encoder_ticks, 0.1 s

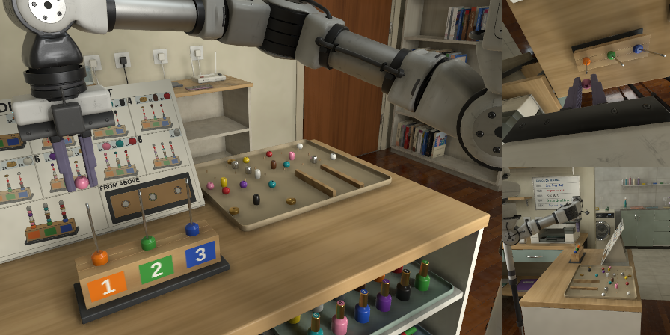R joints -16 107 -86 82 106 -96 100, 534 486 205, 2 -1 -100, 0 -100 1, 18. Torso joints 655. Base. Camera -18 516 426, 81 -44 -39, -49 -87 -3
1862,3266,1066,2985,3250,952,3183,18,655,0,0,2048

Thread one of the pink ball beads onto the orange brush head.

1863,3258,1061,2987,3243,958,3182,13,655,0,0,2048
